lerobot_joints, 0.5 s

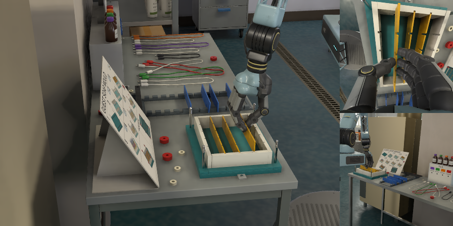R joints -42 36 1 126 -24 12 55, 475 362 983, 14 4 -99, 97 19 15, 0, tips 0 -12 175, 30 9 178, 0 9 178, -30 9 178. Torso joints 665. Base. Camera 571 1829 1736, 9 -89 -44, -100 -9 -2
{"j1.pos": -42.0, "j2.pos": 36.3, "j3.pos": 1.2, "j4.pos": 125.5, "j5.pos": -23.8, "j6.pos": 11.8, "j7.pos": 54.7, "grip.pos": 0, "thumb_x.pos": 0.0, "thumb_y.pos": -12.5, "thumb_z.pos": 174.9, "index_x.pos": 30.3, "index_y.pos": 8.6, "index_z.pos": 177.8, "middle_x.pos": 0.0, "middle_y.pos": 8.9, "middle_z.pos": 177.6, "ring_x.pos": -30.3, "ring_y.pos": 9.0, "ring_z.pos": 177.8, "t1.pos": 664.5, "forward.pos": 0.0, "left.pos": 0.0, "turn_left.pos": 0.0}

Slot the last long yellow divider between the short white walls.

{"j1.pos": -43.5, "j2.pos": 39.4, "j3.pos": -0.6, "j4.pos": 125.1, "j5.pos": -24.1, "j6.pos": 9.0, "j7.pos": 55.2, "grip.pos": 0, "thumb_x.pos": 0.0, "thumb_y.pos": 9.2, "thumb_z.pos": 164.1, "index_x.pos": 30.3, "index_y.pos": -2.5, "index_z.pos": 173.4, "middle_x.pos": 0.0, "middle_y.pos": -1.7, "middle_z.pos": 173.4, "ring_x.pos": -30.3, "ring_y.pos": -2.8, "ring_z.pos": 172.8, "t1.pos": 664.6, "forward.pos": -0.1, "left.pos": 0.0, "turn_left.pos": 0.0}
